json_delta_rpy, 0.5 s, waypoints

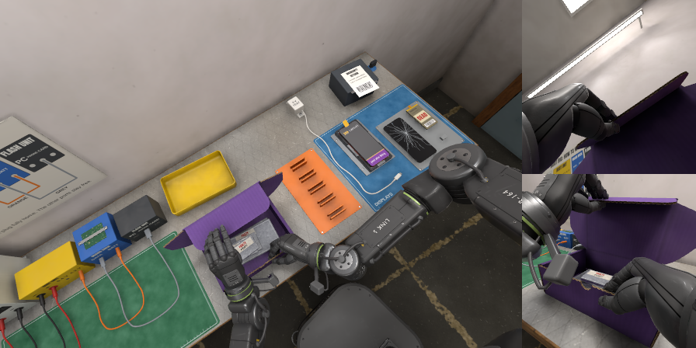R 437 25 65, 23 61 -76, 97 -7 23, 0, tips 13 33 104, 17 45 106, 4 44 104, -10 40 102, -23 41 92. L 542 75 208, 94 -34 -5, -5 2 -100, 0, tips 13 -32 105, 18 -44 106, 4 -45 104, -10 -44 103, -23 -41 92. Base. Camera 341 44 808, 37 -20 -91, -67 -73 -11

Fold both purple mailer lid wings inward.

{"right": {"position": {"x": 1.0, "y": 0.1, "z": 0.4}, "grip": 0.05, "thumb": {"thumb_x": -0.2, "thumb_y": -3.3, "thumb_z": 0.4}, "index": {"index_x": 0.3, "index_y": 3.3, "index_z": 0.2}, "middle": {"middle_x": 0.0, "middle_y": 3.5, "middle_z": 0.3}, "ring": {"ring_x": -0.2, "ring_y": 3.2, "ring_z": 0.3}, "little": {"little_x": 0.1, "little_y": 3.5, "little_z": 0.0}}, "left": {"position": {"x": 0.9, "y": -0.1, "z": -7.1}, "rotation": {"roll": -0.6, "pitch": 2.0, "yaw": -0.5}, "grip": 0.04, "thumb": {"thumb_x": 0.0, "thumb_y": 3.2, "thumb_z": -0.6}, "index": {"index_x": -0.2, "index_y": -3.5, "index_z": 0.2}, "middle": {"middle_x": -0.1, "middle_y": -3.5, "middle_z": -0.4}, "ring": {"ring_x": -0.2, "ring_y": -3.1, "ring_z": 0.0}, "little": {"little_x": -0.4, "little_y": -3.4, "little_z": 0.3}}, "base": {"forward": -0.1, "left": 0.1, "turn_left": 0.0}}
